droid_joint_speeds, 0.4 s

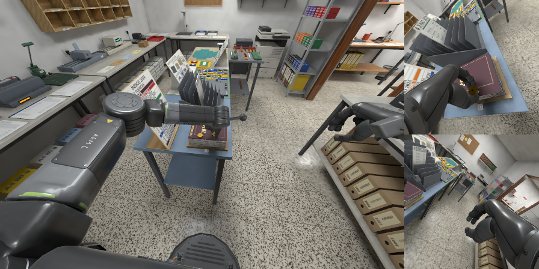R joints 127 89 -101 139 -115 71 -125, 389 -323 341, 34 -1 -94, 94 -2 34, 14, tips 15 32 124, 23 61 125, 6 62 126, -10 40 66, -22 39 59. L joints 90 9 -107 76 55 -72 94, 580 13 98, 0 0 -100, -96 -28 0, 21, tips 15 -29 124, 23 -64 125, 7 -64 125, -10 -43 56, -22 -42 51. Torso joints 377. Base. Head 8 45. Camera 73 9 601, 70 10 -71, 14 -99 0

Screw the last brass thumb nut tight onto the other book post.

[0.00, 0.00, 0.00, 0.00, 0.00, 0.00, 0.00, 0.85, 0.000, 0.000, 0.000, 0.000, 0.000, 0.000, 0.000, 0.000, 0.000, 0.000, 0.000, 0.000, 0.000, 0.000, 0.000, -0.04, -0.01, -0.01, -0.02, -0.04, 0.02, 0.02, 0.94, 0.000, 0.000, 0.000, 0.000, 0.000, 0.000, 0.000, 0.000, 0.000, 0.000, 0.000, 0.000, 0.000, 0.000, 0.000, 0.000, 0.000, 0.000, 0.000, 0.00, 0.00]
